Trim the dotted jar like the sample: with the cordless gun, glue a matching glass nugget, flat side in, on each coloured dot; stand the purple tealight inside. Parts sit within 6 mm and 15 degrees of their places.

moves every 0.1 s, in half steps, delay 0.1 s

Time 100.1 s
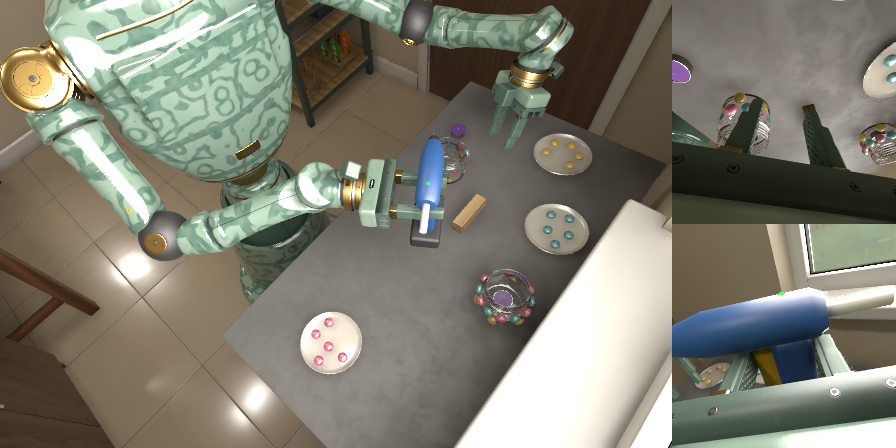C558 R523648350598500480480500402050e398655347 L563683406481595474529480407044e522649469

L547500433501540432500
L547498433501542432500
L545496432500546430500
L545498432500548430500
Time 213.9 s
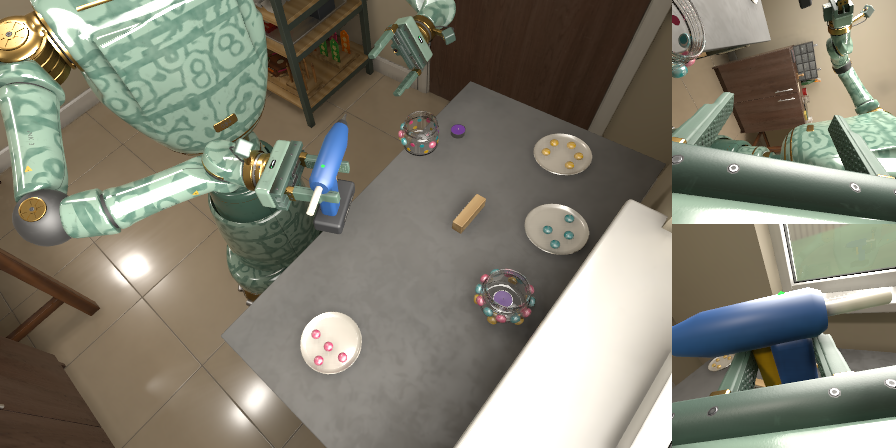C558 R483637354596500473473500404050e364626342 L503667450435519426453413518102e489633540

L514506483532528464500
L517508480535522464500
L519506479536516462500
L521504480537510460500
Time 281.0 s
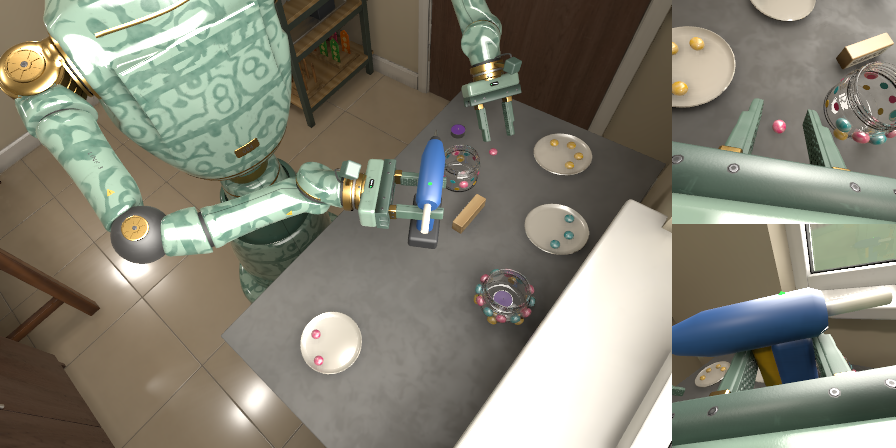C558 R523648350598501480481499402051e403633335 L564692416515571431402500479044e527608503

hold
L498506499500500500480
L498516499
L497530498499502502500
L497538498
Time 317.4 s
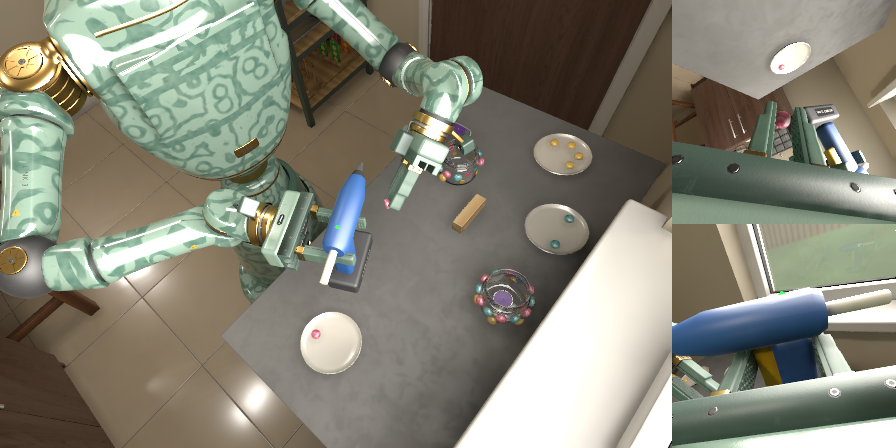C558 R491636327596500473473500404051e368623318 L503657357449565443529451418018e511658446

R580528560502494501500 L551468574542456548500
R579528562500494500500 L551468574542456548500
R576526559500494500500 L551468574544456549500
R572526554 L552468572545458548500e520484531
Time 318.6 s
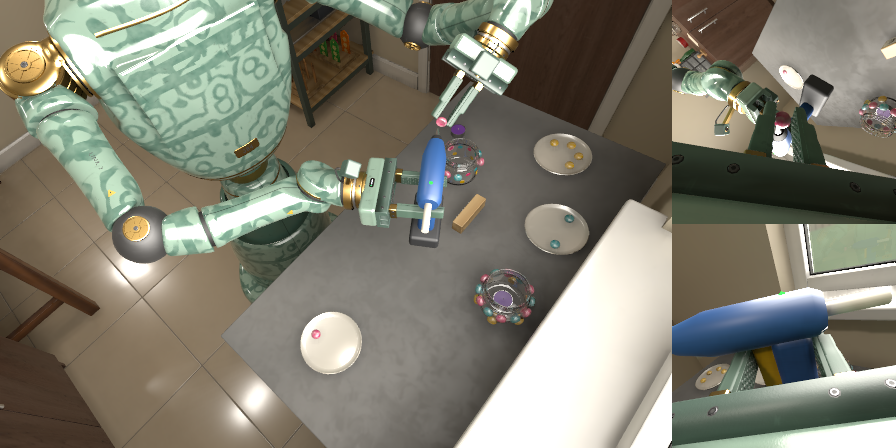C558 R523647350598500480480500402051e403634335 L525641386439561450579550465018e523648463

hold
L498500499500500500500
hold
hold
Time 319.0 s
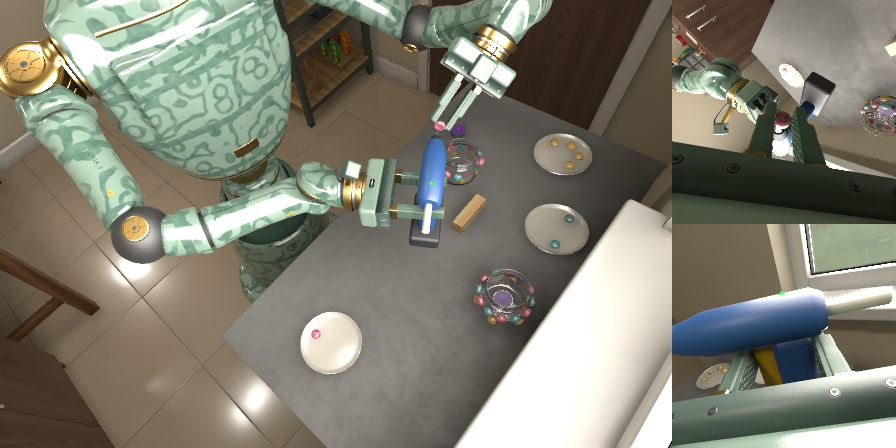C558 R523648350598500481481500402051e402634335 L525642384439561449579550466018e523648461

L497496501
R499498502500500500490 L494492501
R499498502500500500490
R499496502500500500490
hold
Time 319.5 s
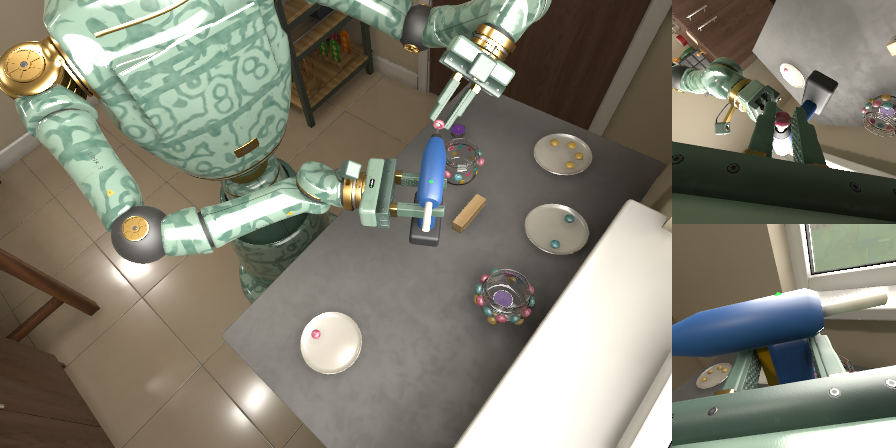C558 R523648350598500481481500402045e403634335 L524641384439561449579550466018e523648461

hold
R499498502
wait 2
R499498502500500500510 L503500509
R499498502500500500504 L508504517497502498500
R499498502 L519516532484506491500
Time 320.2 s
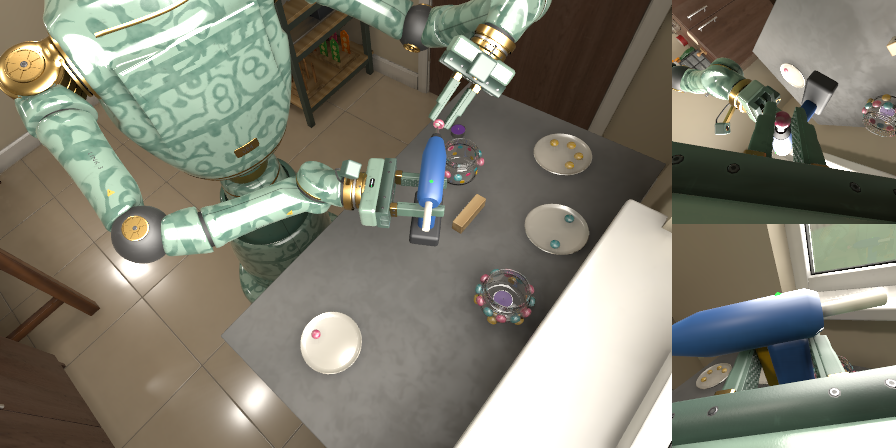C558 R523648350598500481481500402045e403634335 L524641385439561449579550465018e523648462

L529532546470510484500
L541552560452514472500
R499496502501500498500 L550570566439514461500e448542579
L556580567439510448500e439542575
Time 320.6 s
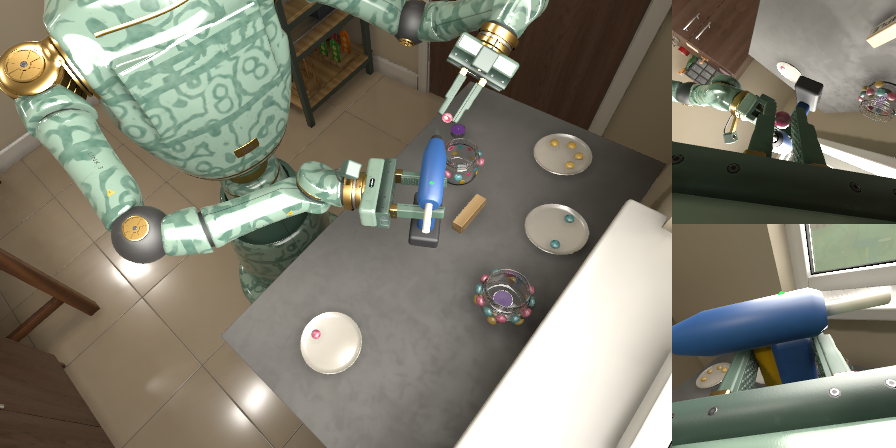C558 R523648350598500481481500402050e403634335 L531648394442556441581531451018e519652473

L558586567444506440500e435538567
L560588568453502431500
L562590569462498425500
L560586565475496427500
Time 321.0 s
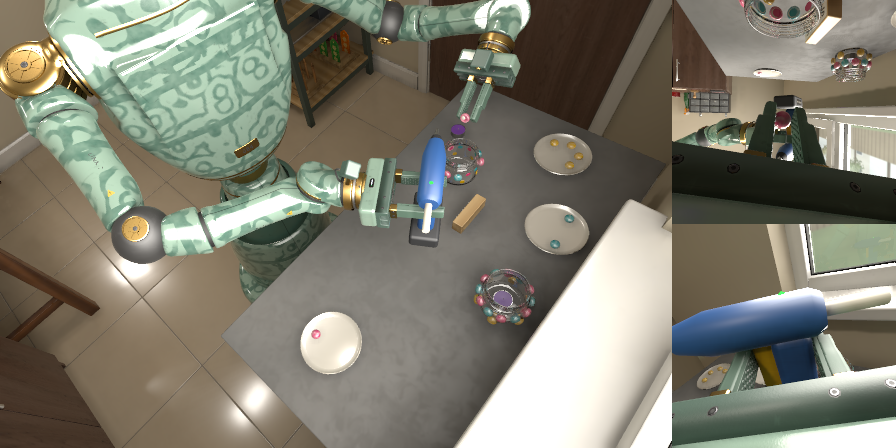C558 R523647350598500481481501402050e402634335 L543665408460548422579474444018e506660488

L553576558486494432500
L538556543495494448500
L524536529498496467500
L511518512501498484500
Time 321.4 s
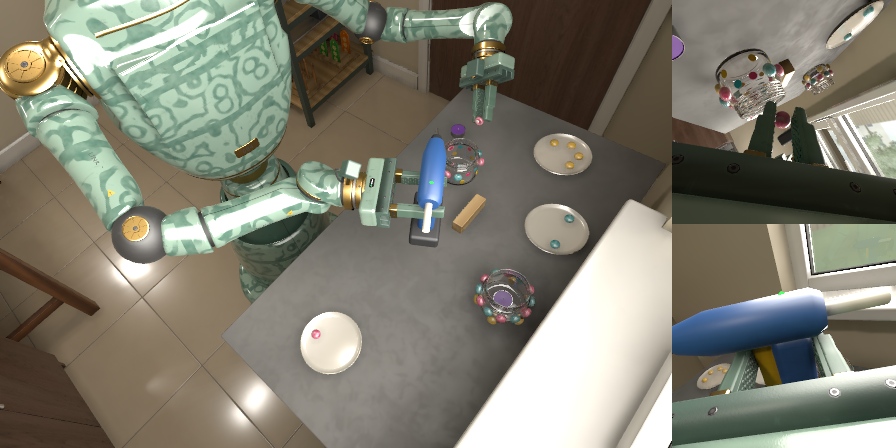C558 R523647350598500481481500402050e403634335 L555681420486549414557433453018e496663495

Le495506494
hold
hold
hold
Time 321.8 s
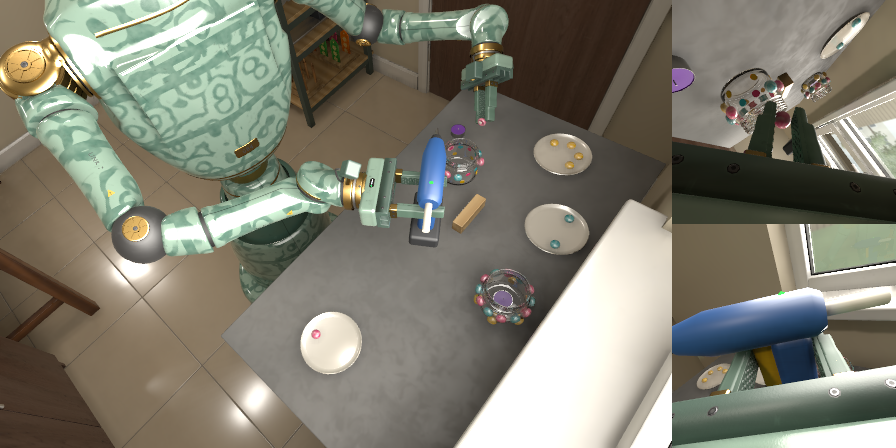C558 R523647350598500481481501402050e403634335 L556683422490550414553429453018e494664495

hold
L497510498
L495524494
L491540489498502499500
L489552485498502499500
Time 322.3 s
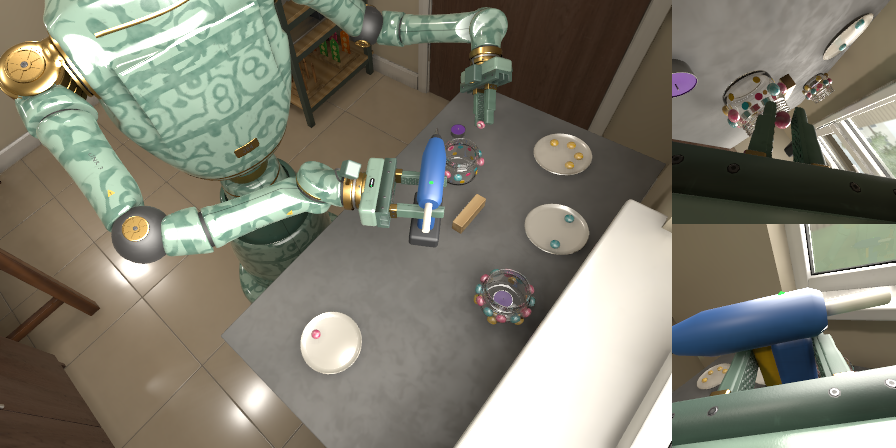C558 R523647350598500481481501402050e403634335 L556686421490550414553430453018e493665494

L484548481
L482534480
L482518483
L486508485
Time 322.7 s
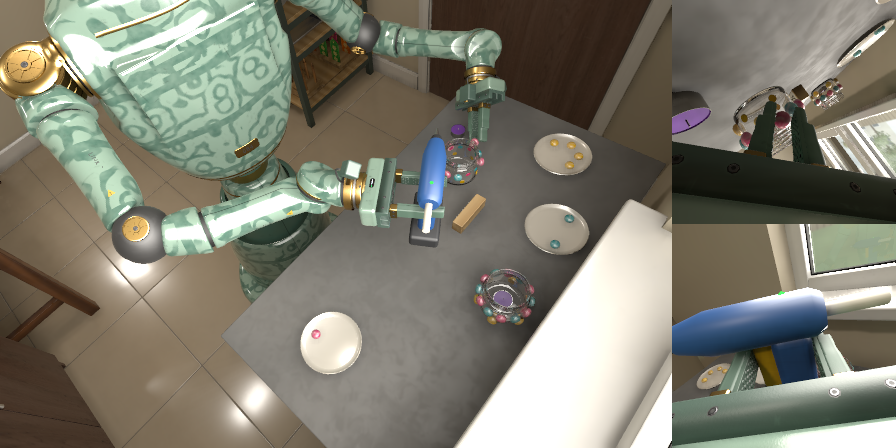C558 R523647350598500481481501402050e403634335 L553696417489550414552429453018e491668491

L490502490
L492498494
L495498497
L495498497
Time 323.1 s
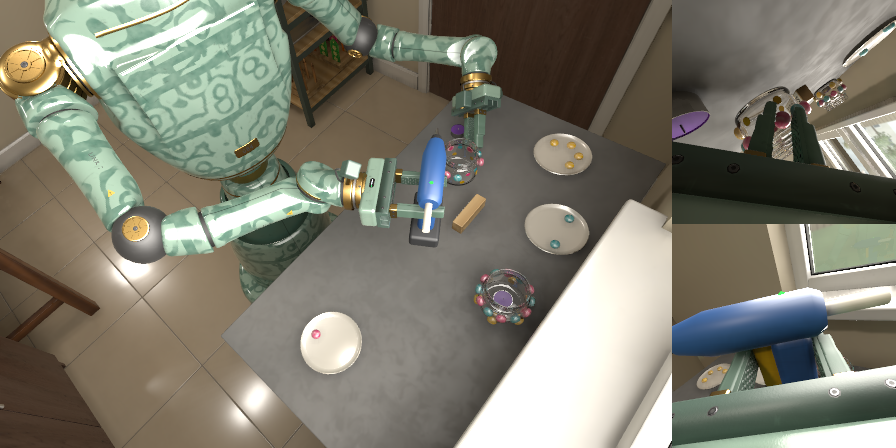C558 R523647350598500481481501402050e403634335 L551697415490550414552429453018e489669490

L495498497
L495498497500500500510
L497498498500500500506
L497498498
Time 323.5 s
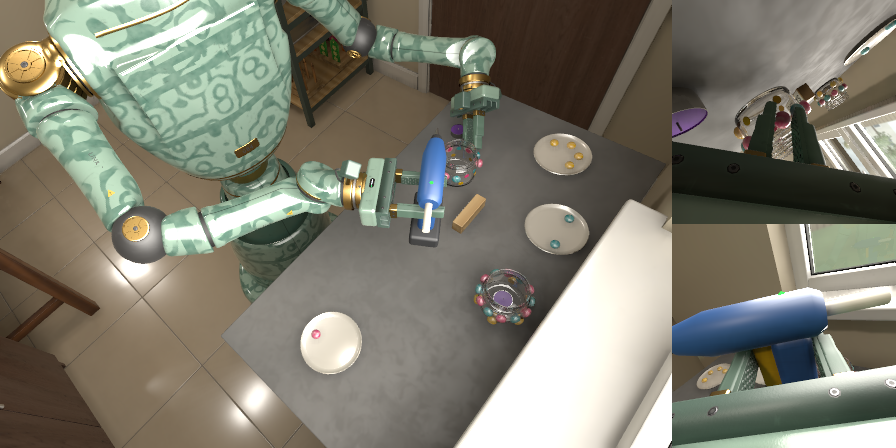C558 R523647350598500481481501402050e403634335 L550697414490550414552429453019e489669490

hold
hold
L498498499
hold
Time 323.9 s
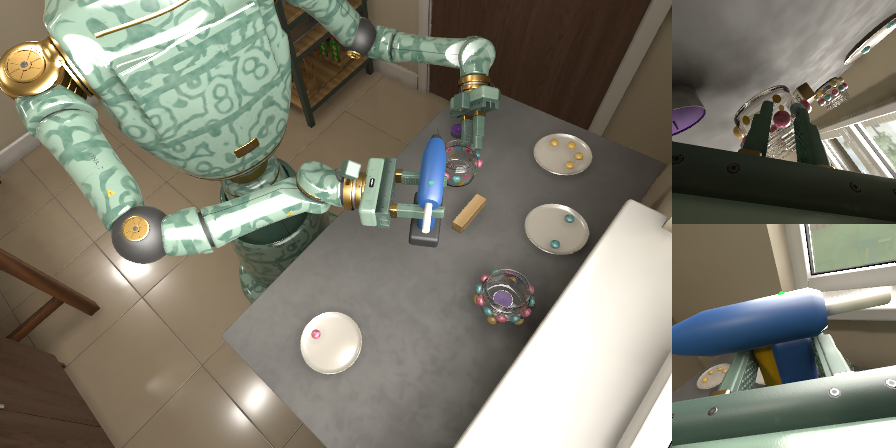C558 R523647350598500481481501402050e403634335 L550697414490550414552429453024e489669490

hold
hold
L501500506
L506498509
L510494514
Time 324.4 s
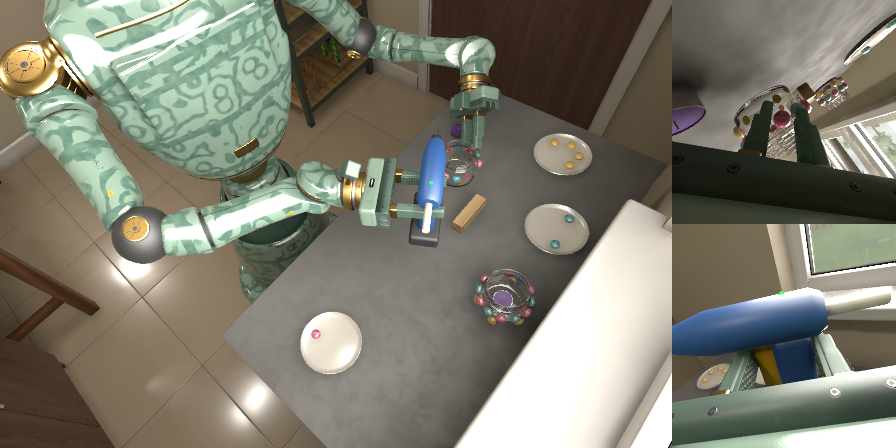C558 R523647350598500481481501402050e403634335 L550697414490550414552429453024e489669490

L515488517499502497500
L520466521500504493500e515490510
L522444520501506484500e519484515
L531432512503512468500e528478516
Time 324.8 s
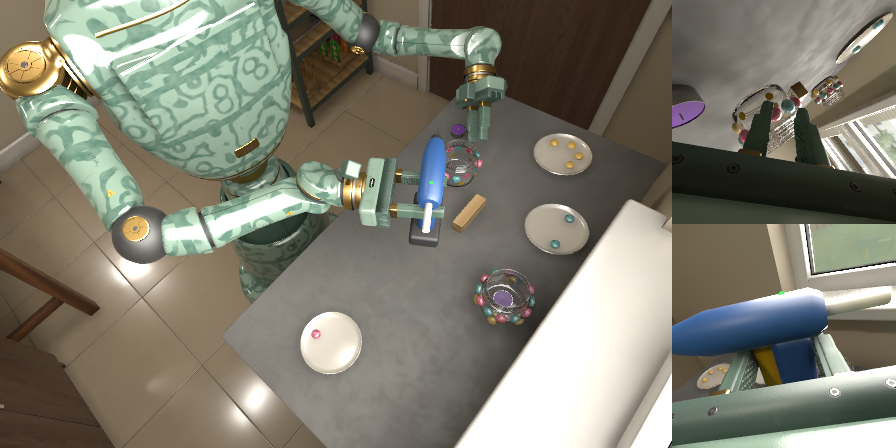C558 R523647350598500481481501402050e403634335 L554692418490550414549427452024e491667492

L542434499504518452500
L559454485508526435500
L574478473513532421520
L583494467518538413500
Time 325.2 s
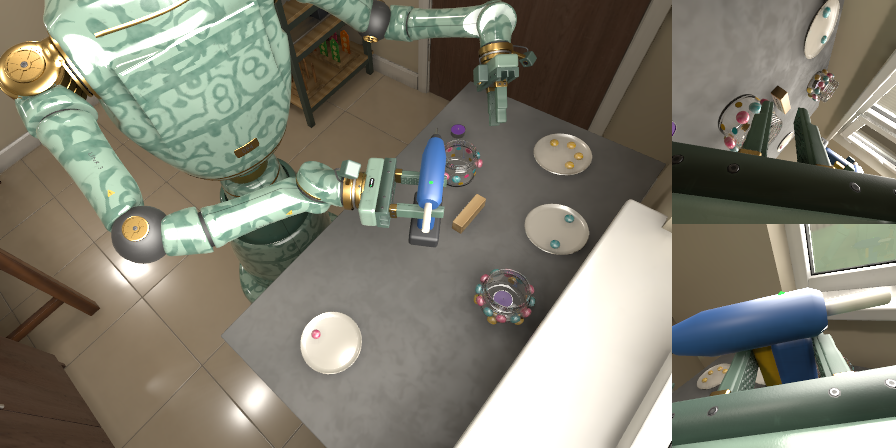C558 R523647350598500481481501402050e403634335 L564680416498557418509418443024e499662494

L587502465523540409500e556468471
L587502465526542409500e554470464
L587504465529544411500e550470462
L585510468533540421500e547470460
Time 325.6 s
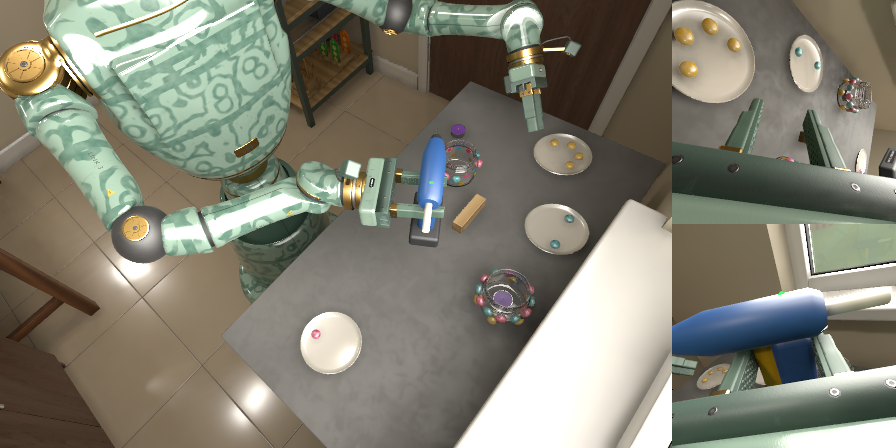C558 R523647350598500481481501402050e403634335 L582680409515566426443445439044e512655488

L579518469533536428500e539476454
L566530475526528445500e527488450
L551540479520520460500
L533538484513512477500
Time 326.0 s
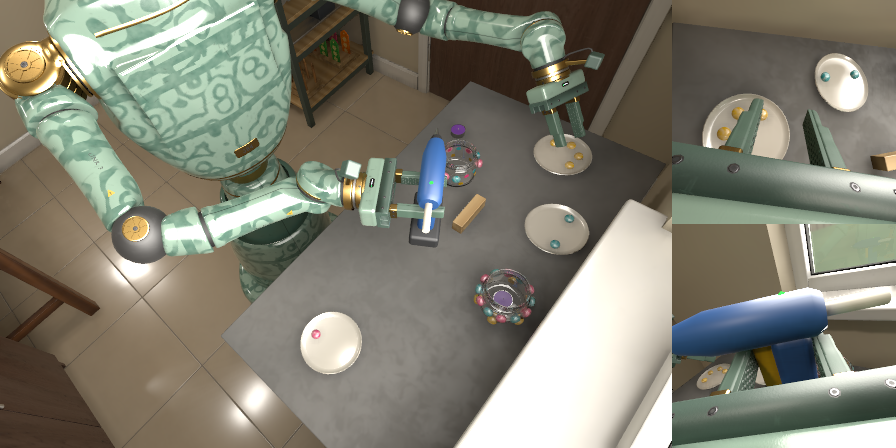C558 R523647350598500481481501402050e403634335 L598685403530570435414490450044e520649479

L517528490508504488500
L508516496
hold
hold
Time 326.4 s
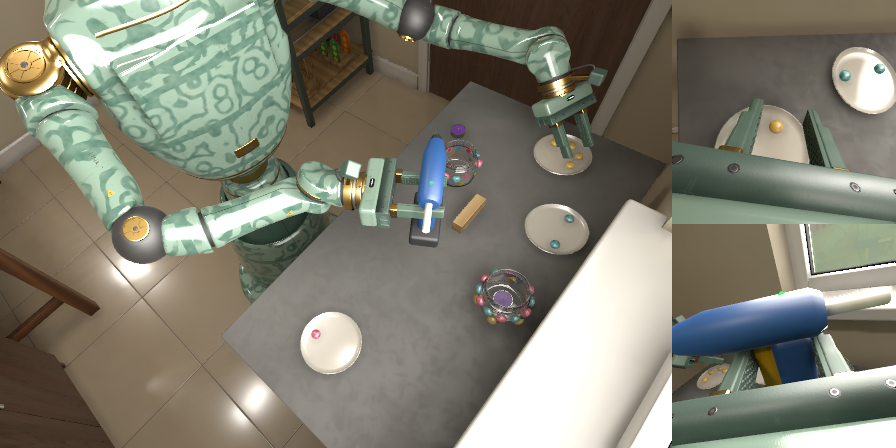C558 R523647350598500481481501402050e403634335 L602690401533571438412500453044e521649473

hold
L497506501498510499480
L499516502498522499500
L499530502500534500500
L498536503502540501500
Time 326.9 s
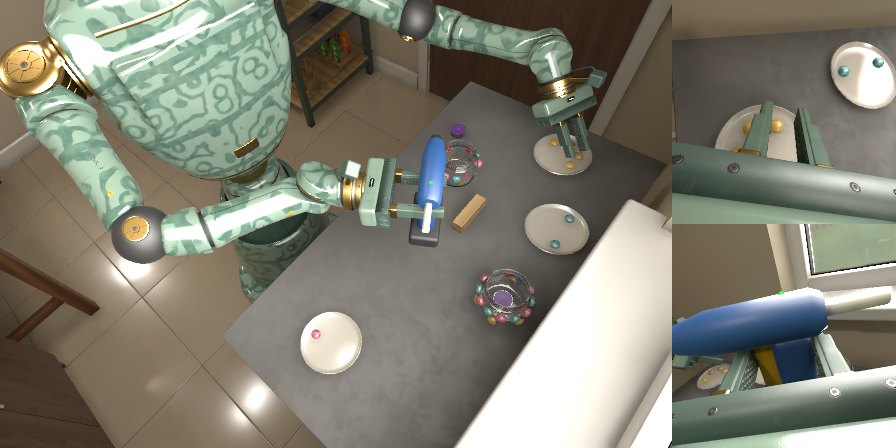C558 R523647350598500481481501402050e403634335 L602692401529570435408500460024e522648471

L498534503500534500500
L499530502498522499500
L497522501
L497514501
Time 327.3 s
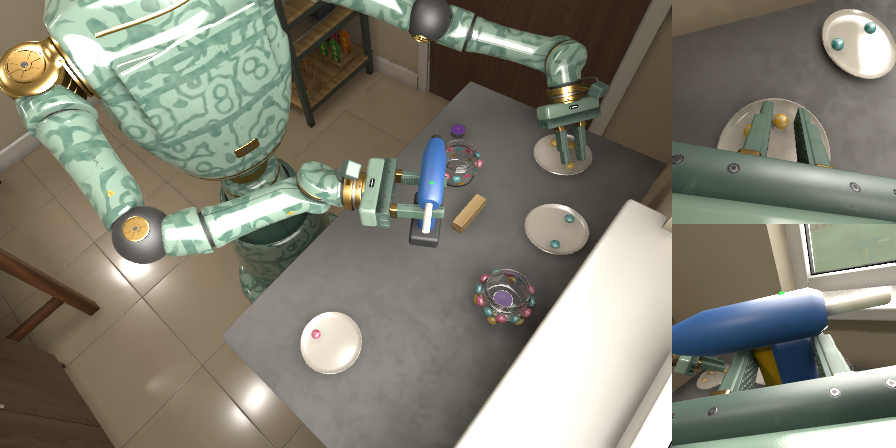C558 R523647350598500480480501402050e403634335 L602700401513570430402500482024e528641458

L498506503503500499500
L499502502503500499491
hold
L499498502500500500500
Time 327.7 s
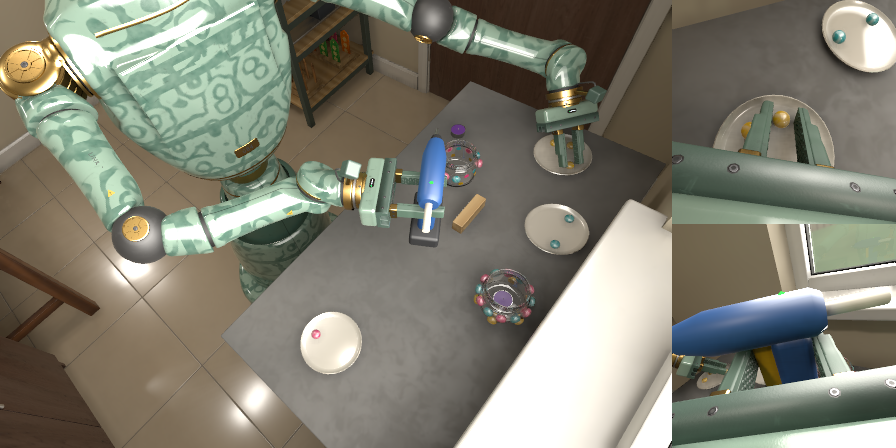C558 R523647350598500481481501402050e403634335 L602702401512571430401500483018e528639456

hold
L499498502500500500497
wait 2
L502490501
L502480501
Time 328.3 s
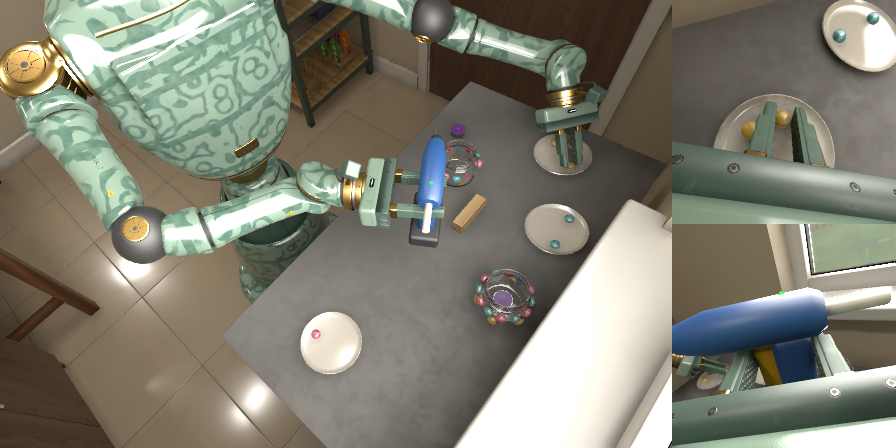C558 R523647350598500481481501402050e403634335 L602702401512571430401500483017e528639456

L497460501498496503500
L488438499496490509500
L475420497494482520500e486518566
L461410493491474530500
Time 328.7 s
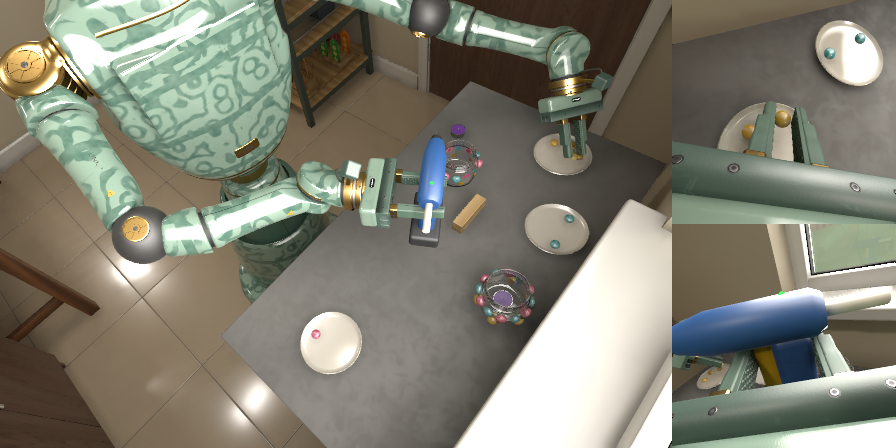C558 R523647350598500481481500402050e403634335 L601692401512570430403495478018e527642464

L444412490489462541500
L426418491488452553500
L411428488486446563500e470524555
L403436487482442568500e464532538
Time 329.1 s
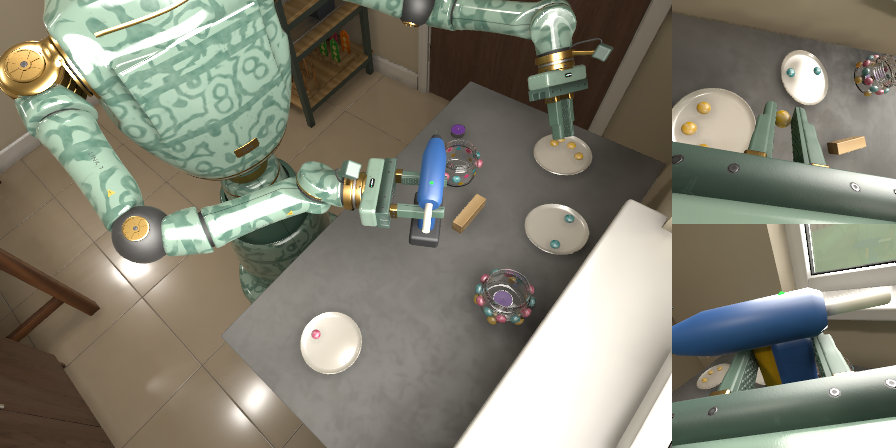C558 R523647350598500481481501402050e403634335 L588674399511569429420464452017e523645479

R498498499 L398440486484440569500e461536529
L398440486486440570500e463536516
L398442486486442573500e464538502
L401442485486442573500
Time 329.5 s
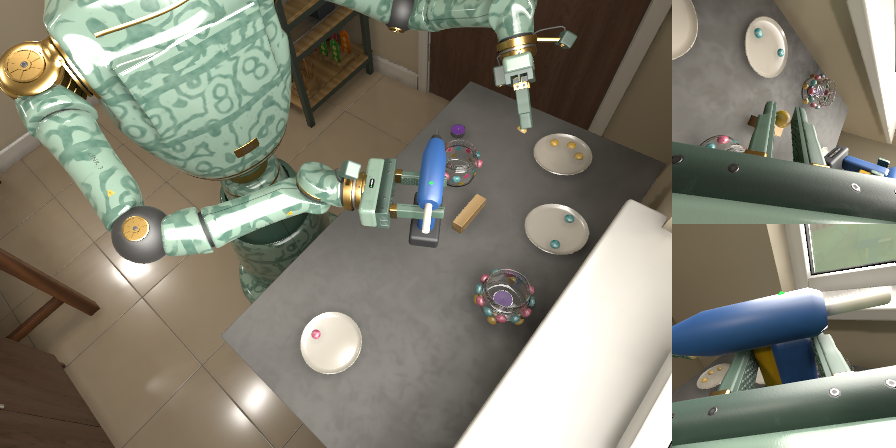C558 R523648350598500481481501402050e402634335 L566662396509566426474430434017e515652486

L399442484486442573500
L399442484486444573500
L402442484486446573500e481524478
L405444483489450570500e494510484
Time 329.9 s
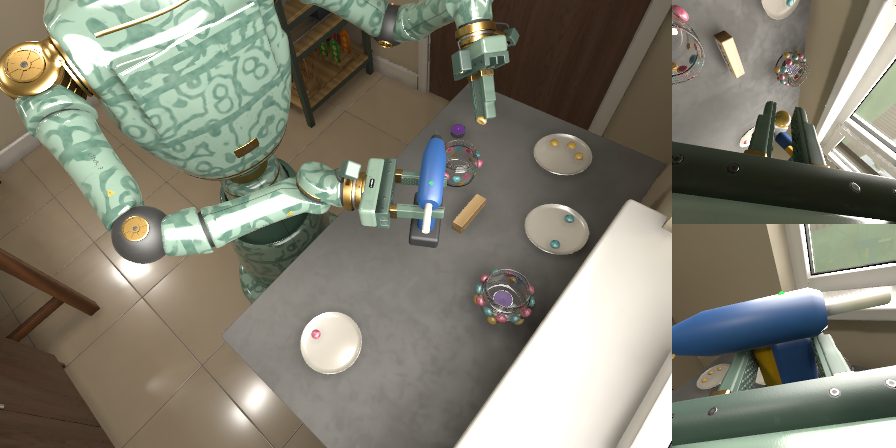C558 R523647350598500481481501402050e402634335 L545650394507563423540427444017e508659484

L420456479492460558500e507498490
L436466473494470544500e515490489
L457478468496482527500e517492482
L471490468498494513500e517492482
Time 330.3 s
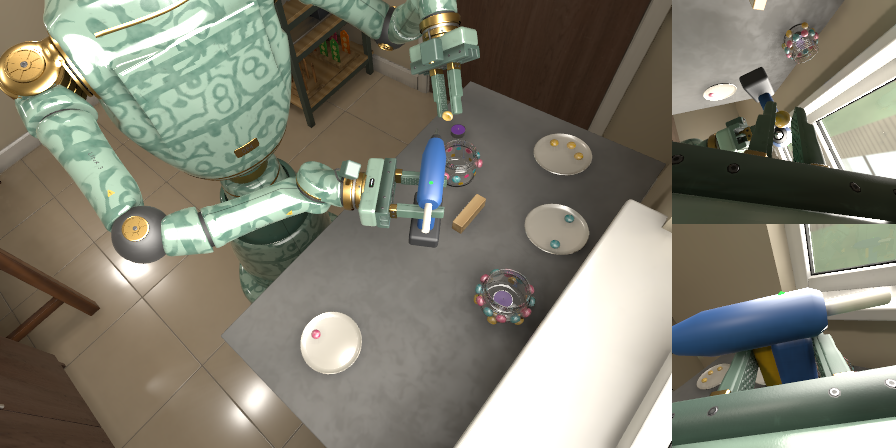C558 R523647350598500481481500402050e402634335 L529642389505561421577448464017e509660481

L484496474e514492490
L491498484e510492500
L496498495498500499500
L498498499
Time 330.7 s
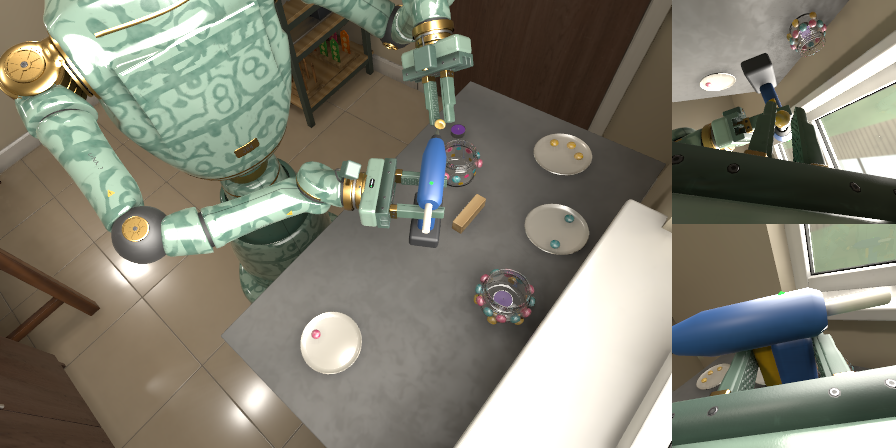C558 R523647350598500481481501402050e402634335 L526641384504561421579450465017e512658479

hold
hold
L497496501
R499498502500500500490 L494494501
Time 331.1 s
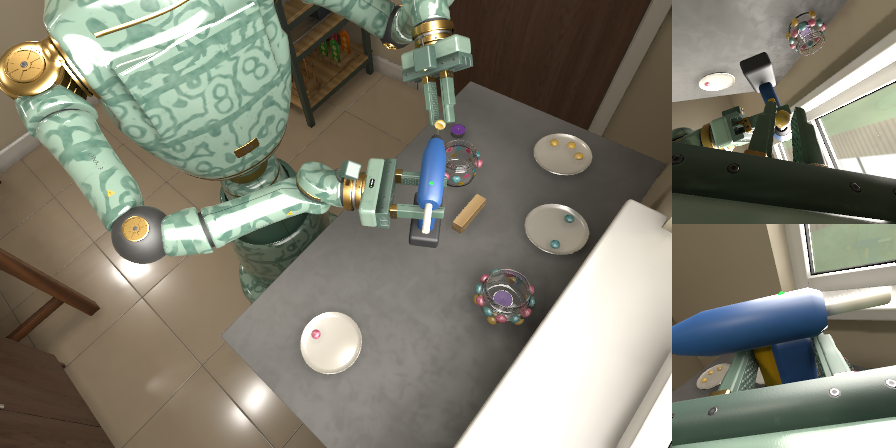C558 R523648350598500481481501402050e402634335 L526641384504561421579450466017e512658479

R499498502500500500490
R499498502500500500490
R499498502500500500490
R499496502500500500490
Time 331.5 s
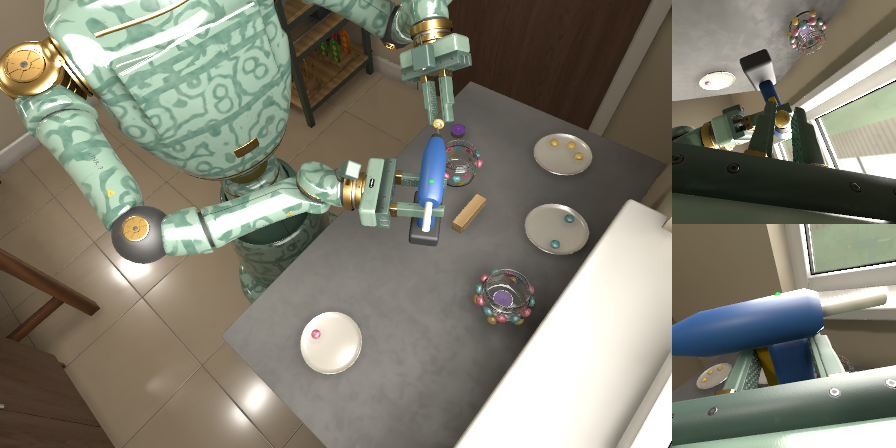C558 R523648350598500481481500402045e402634335 L525641384504561421579450466017e512658479

R500496500500500500490
hold
hold
R497498501
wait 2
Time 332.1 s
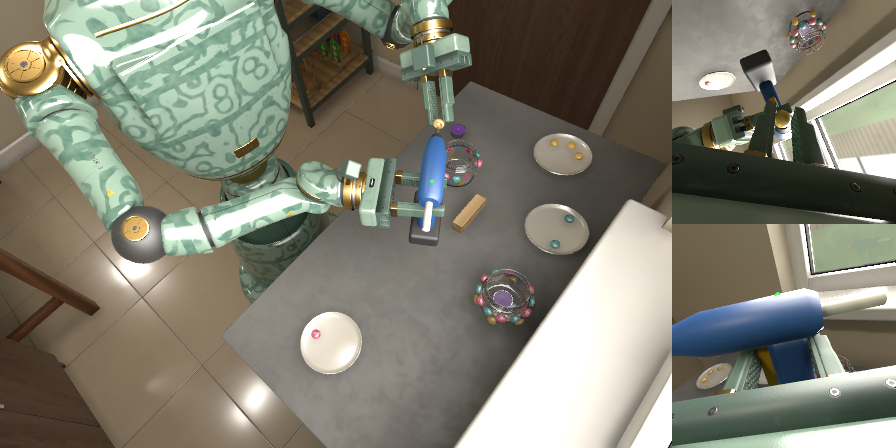C558 R523647350598500481481500402044e403634335 L525641384504561421579450466017e512658479

R499498502500500500510 L502500508
R499498502500500500505 L508504517502502501500
L519518532511506502500
L533536544518510505500
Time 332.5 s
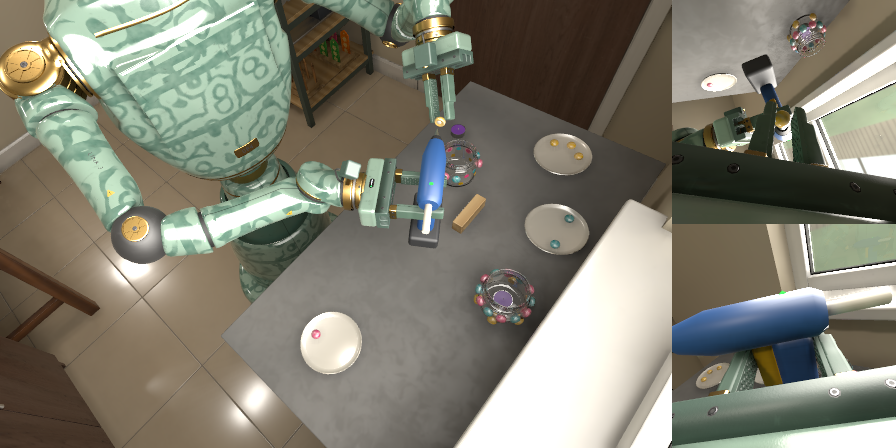C558 R523648350598500481481500402051e402634335 L527642386503562422579451464017e512658480

R500498500 L548560554526518508500
L556578560533528513500
L560588561535534517500
L562590562533536523500
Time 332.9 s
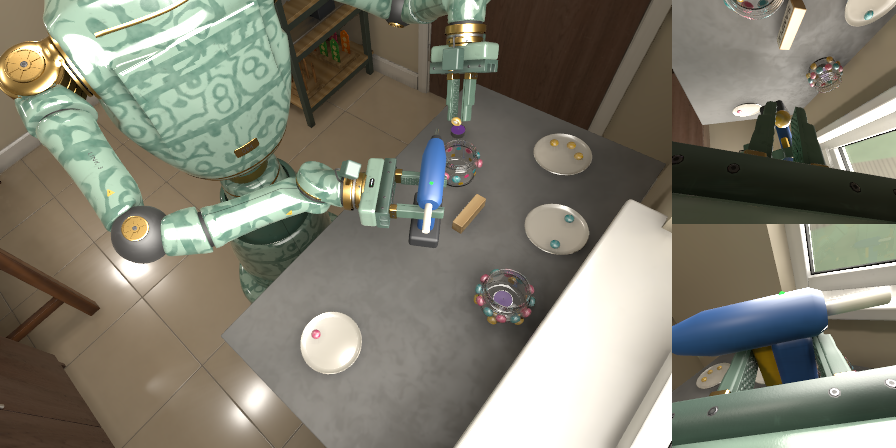C558 R523648350598500481481500402051e402634335 L537655398487576437575466443017e515651488

L560588561527536528500e543448491
L560586561520534531500e540456469
L556578556510530531500e537468453
L552566548501522530500
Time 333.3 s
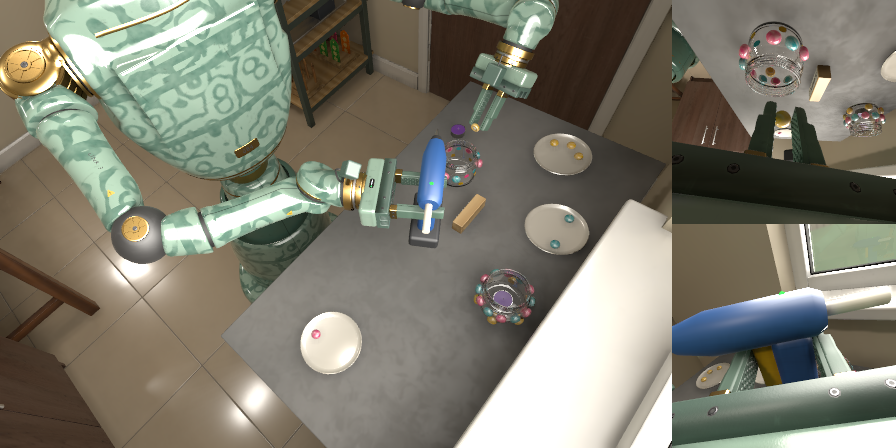C558 R523648350598500480480500402051e402634335 L551674410456579458561492421017e524639487

L537548535499512523500
L522530520498506513500
L510516510
hold
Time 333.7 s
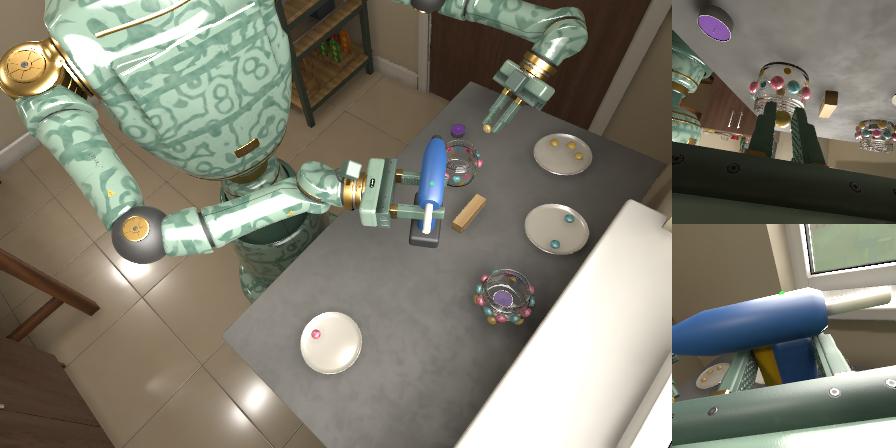C558 R523648350598500480480500402051e403634335 L558683417440570461554500416017e529636476

hold
hold
L497498501500500500500
L497502501
L497514501
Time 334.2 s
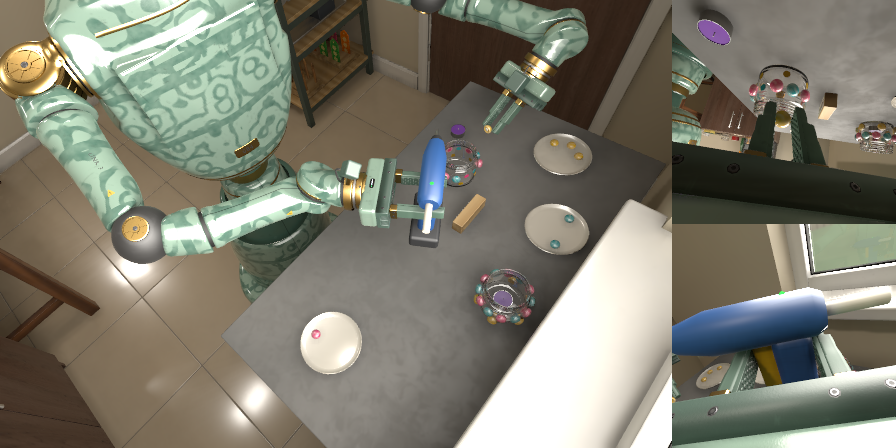C558 R523648350598500481481500402051e403634335 L558684417441571462554500416017e530636476

L494528498
L491550496
L487568494500498500500
L482568490
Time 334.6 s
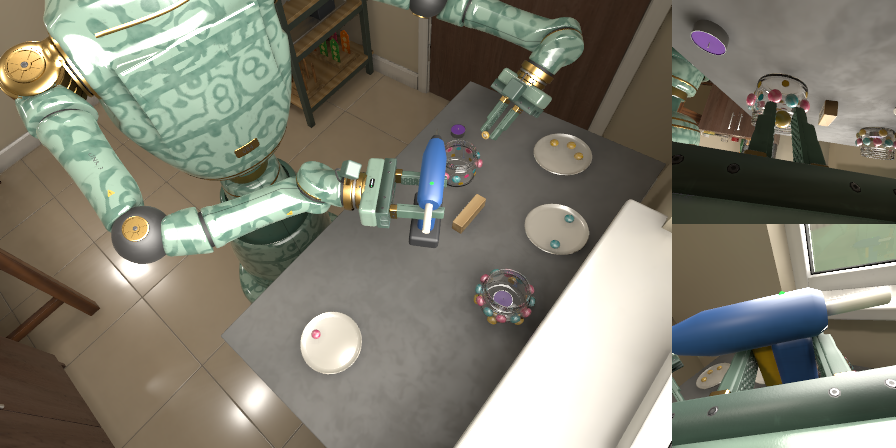C558 R523648350598500481481500402051e403634335 L557690416440571462554500416017e529638474

L479556488
L479534488
L481514489
L484502491
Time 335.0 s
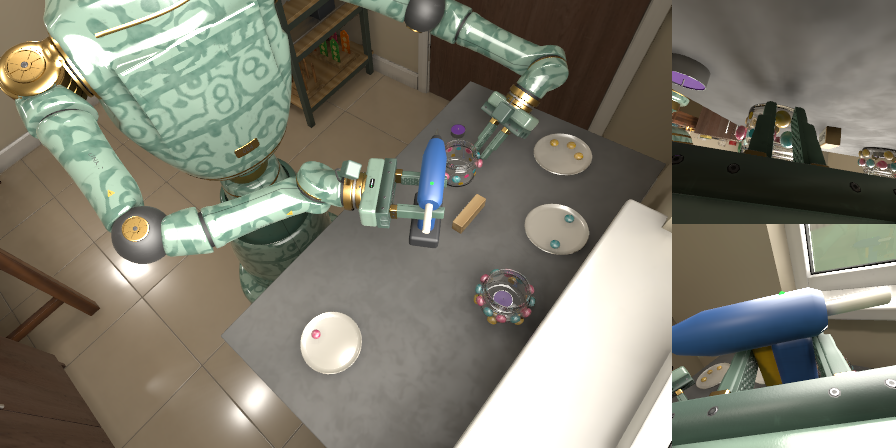C558 R523648350598500481481500402051e403634335 L553702414441570461555500417017e526643471

L489500495
L492500497
L494500498
L493498495
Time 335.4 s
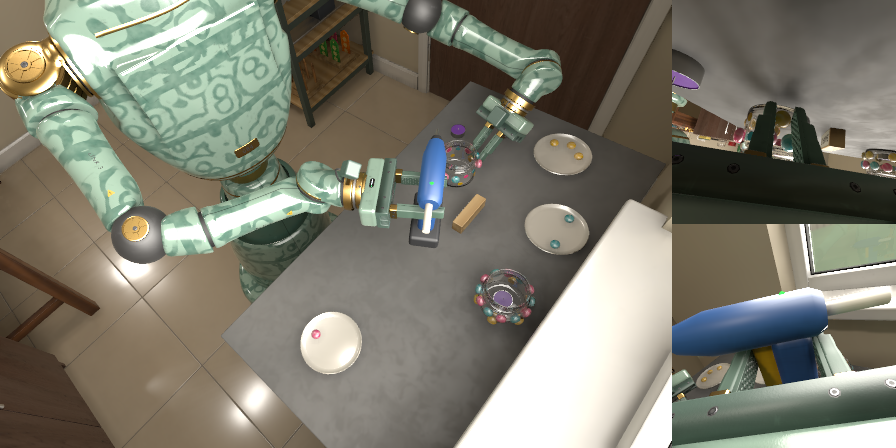C558 R523648350598500481481500402051e403634335 L551702413441571461555500417017e525645472

L495498497500500500506
L496498499
L496498499
hold
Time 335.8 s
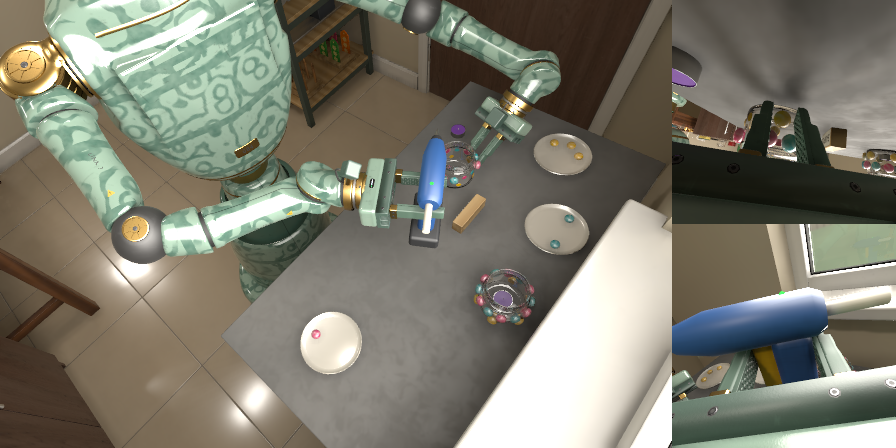C558 R523648350598500481481500402051e403634335 L550703412441571461555500417023e524645473

hold
L497498501
hold
L498498499
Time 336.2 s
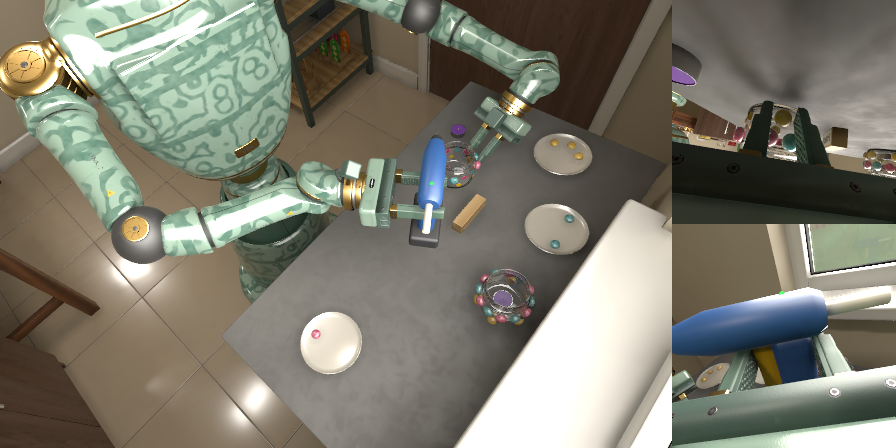C558 R523648350598500481481500402051e403634335 L550702412441571461555500417023e524645473

hold
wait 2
L502498504
L507498507
L512496511498500499500
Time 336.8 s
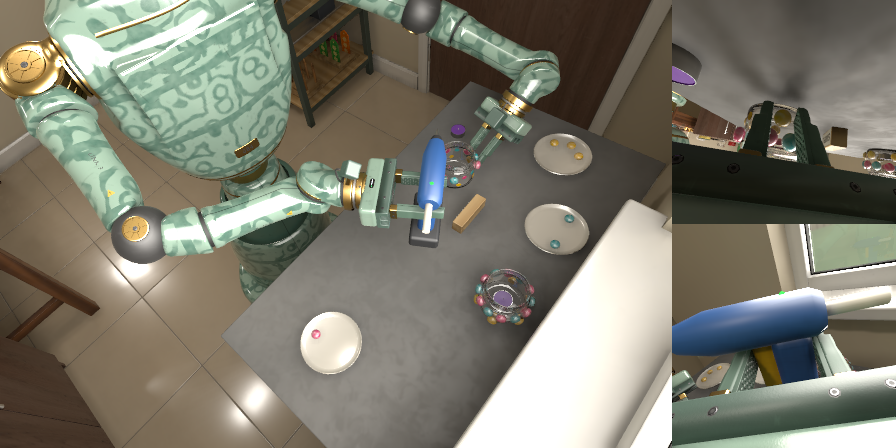C558 R523648350598500481481500402051e403634335 L550702412441571461555500417023e524645473

L517490514
L521468515498502496500
L523446513497506491500
L523426506494512481500e508474530
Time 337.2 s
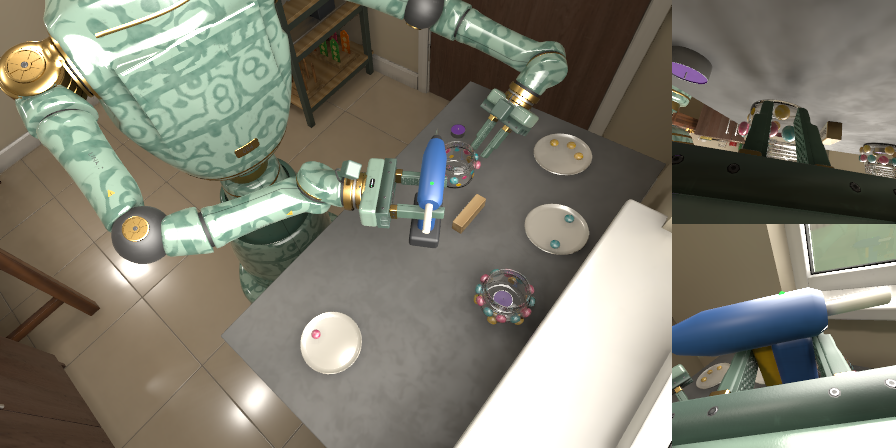C558 R523648350598500481481500402051e403634335 L554698415442571461554498416023e526643473

L523418491489518470500
L528432463482528456500
L534456436478538444520
L541480412475548430500
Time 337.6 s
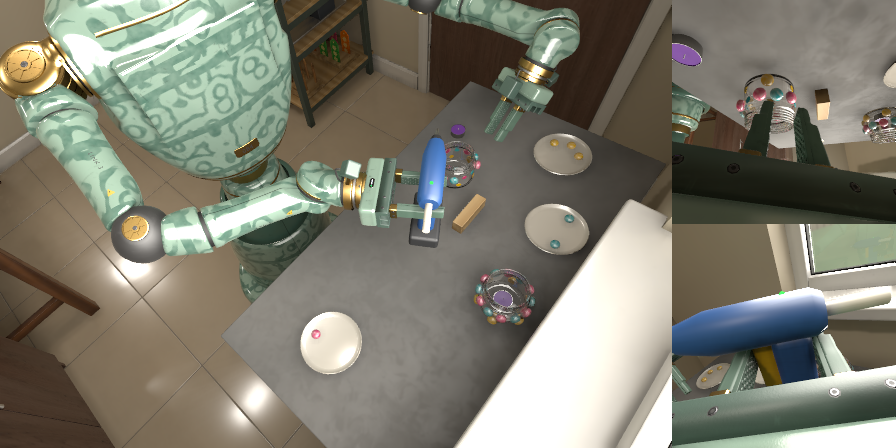C558 R523647350598500481481500402051e403634335 L560683410456581462536477410028e528637478

L545494395475554420500
L546500386476558415500
L546500386477560414500
L546498386481562412500e489524446
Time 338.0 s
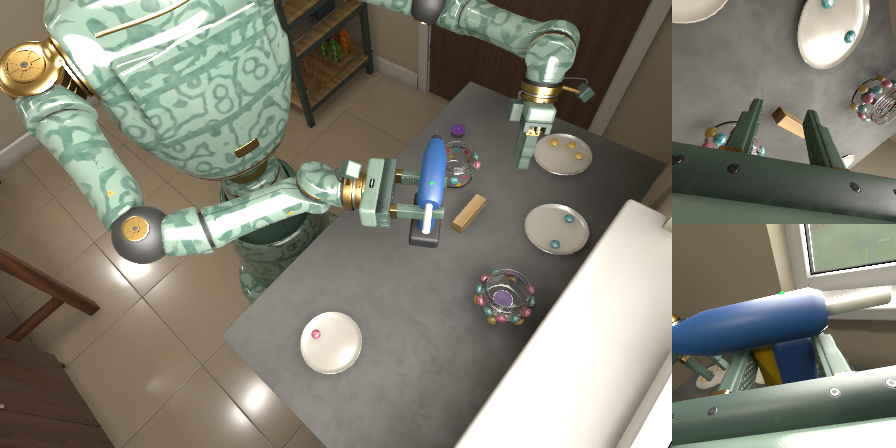C558 R523648350598500480480500402051e403634335 L569682388490590458478457413043e529638469

L545496388482560413500
L540504392486556418500
L535514403488548426500
R499498502 L527528422491534443500
